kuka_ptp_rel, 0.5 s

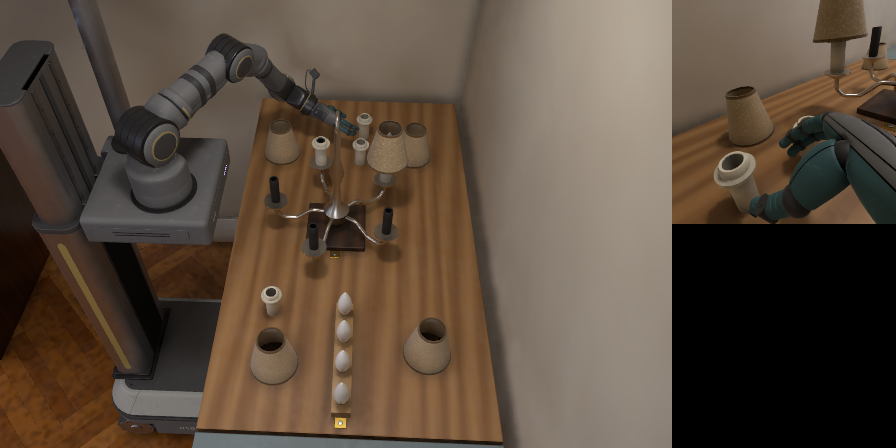R joints -55 71 10 71 90 -64 21, 477 402 76, 69 39 -61, 50 -87 0, 58, tips 13 4 104, 18 75 105, 3 74 105. Torso joints 591. Base. Camera 481 -927 1165, -2 65 -76, 100 4 1

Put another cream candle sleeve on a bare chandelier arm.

PTP_REL {A1 0.34, A2 4.11, A3 0.03, A4 -6.42, A5 0.29, A6 0.56, A7 -2.52}
GRIP(46.2)
SET_thumb({thumb_x -0.1, thumb_y 7.6, thumb_z 0.1})
SET_index({index_x 0.0, index_y -7.2, index_z 0.0})
SET_middle({middle_x 0.0, middle_y -5.2, middle_z 0.0})
